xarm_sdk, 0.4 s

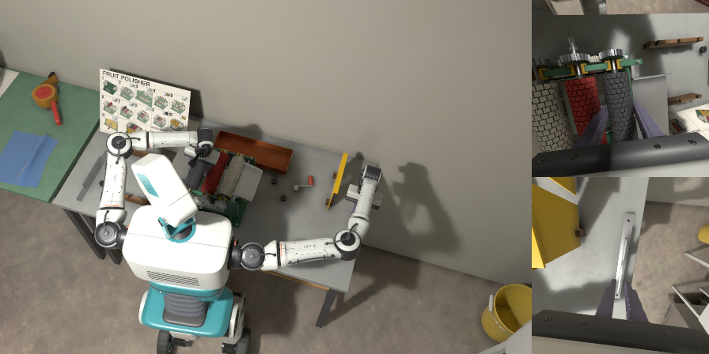R 353 -601 94, -25 5 -97, -20 -98 1, 19. L 462 57 138, 6 22 -97, 14 96 22, 57. Base. Camera -559 -346 1832, 52 6 -85, 15 -99 2
right.set_servo_cartesian([353.3, -601.4, 93.9, 179.6, 14.9, -11.8])
right.set_gripper_position(129)
left.set_servo_cartesian([461.6, 56.9, 137.8, 167.1, 1.5, 171.4])
left.set_gripper_position(376)
base.move(0.0, 0.0, 0.0)

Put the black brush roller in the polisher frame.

right.set_servo_cartesian([353.1, -601.6, 93.8, 179.6, 14.9, -11.8])
left.set_servo_cartesian([462.2, 56.1, 133.6, 166.9, 0.4, 171.4])
left.set_gripper_position(309)
base.move(-0.1, 0.0, 0.0)
